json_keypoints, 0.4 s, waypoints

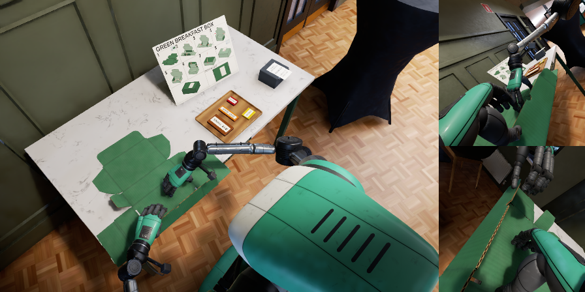R 487 -75 796, 9 -1 -100, 21 98 1, 86, tips 15 -5 124, 20 97 125, 4 97 125, -13 98 122, -28 98 105. L 429 77 871, 25 -51 -82, -35 74 -57, 40, tips 12 -22 124, 21 -77 125, 4 -77 125, -12 -77 122, -28 -79 109. Base. Camera 96 207 1864, 31 -43 -85, -78 -62 3
{"right": {"points": [476.5, -74.2, 915.6, 476.0, -126.9, 795.4, 498.2, -23.0, 796.7], "thumb": [14.8, -4.5, 123.8], "index": [20.0, 96.9, 125.4], "middle": [4.2, 96.5, 124.8], "ring": [-12.5, 97.9, 122.0], "little": [-27.9, 97.7, 105.3]}, "left": {"points": [399.2, 138.0, 969.2, 418.9, 98.7, 853.6, 439.7, 54.4, 887.6], "thumb": [12.4, -22.1, 123.9], "index": [20.9, -76.5, 125.4], "middle": [4.1, -76.9, 125.3], "ring": [-12.5, -77.5, 121.9], "little": [-27.6, -79.2, 109.2]}, "base": [0.0, 0.0, 0.000]}

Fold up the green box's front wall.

{"right": {"points": [476.0, -76.2, 904.5, 475.3, -127.5, 784.2, 496.5, -26.0, 785.5], "thumb": [15.0, -2.2, 124.5], "index": [20.5, 96.9, 125.9], "middle": [3.7, 95.8, 125.2], "ring": [-12.5, 98.0, 122.0]}, "left": {"points": [388.8, 221.6, 946.4, 408.0, 171.3, 834.3, 425.1, 125.0, 877.0], "thumb": [12.9, -15.8, 123.9], "index": [21.0, -76.7, 125.4], "middle": [4.1, -77.1, 125.4], "ring": [-12.5, -76.9, 121.9], "little": [-27.6, -79.4, 109.2]}, "base": [0.1, 0.1, 0.000]}
